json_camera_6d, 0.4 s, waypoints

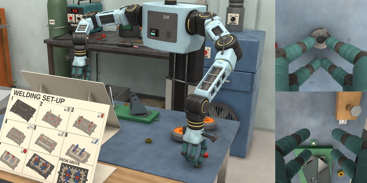R -296 -60 1876, -1 94 33, 41 -30 86, 30, tips 19 -23 131, 19 23 131, -19 23 131, -19 -23 131. L 208 254 1329, 0 94 33, -64 25 -73, 14, tips 19 14 131, 19 -16 131, -19 -6 130, -19 6 130. Base. Camera 1495, 1 -95 -33
{"right": {"position": [-0.296, -0.060, 1.876], "rotation": [-0.914, -0.140, 0.381, 0.406, -0.296, 0.865], "gripper": 0.030, "thumb": [0.019, -0.023, 0.131], "index": [0.019, 0.023, 0.131], "middle": [-0.019, 0.023, 0.131], "ring": [-0.019, -0.023, 0.131]}, "left": {"position": [0.208, 0.254, 1.329], "rotation": [0.767, 0.213, -0.605, -0.641, 0.249, -0.726], "gripper": 0.014, "thumb": [0.019, 0.014, 0.131], "index": [0.019, -0.016, 0.131], "middle": [-0.019, -0.006, 0.130], "ring": [-0.019, 0.006, 0.130]}, "base": [0.000, 0.000, 0.000]}

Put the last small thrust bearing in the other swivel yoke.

{"right": {"position": [-0.296, -0.060, 1.876], "rotation": [-0.914, -0.141, 0.381, 0.406, -0.294, 0.865], "gripper": 0.031, "thumb": [0.019, -0.023, 0.131], "index": [0.019, 0.023, 0.131], "middle": [-0.019, 0.023, 0.131], "ring": [-0.019, -0.024, 0.131]}, "left": {"position": [0.140, 0.194, 1.396], "rotation": [0.481, 0.363, -0.798, -0.874, 0.273, -0.402], "gripper": 0.000, "thumb": [0.019, 0.008, 0.129], "index": [0.019, -0.006, 0.128], "middle": [-0.019, 0.001, 0.127], "ring": [-0.019, -0.001, 0.127]}, "base": [0.000, 0.000, 0.000]}
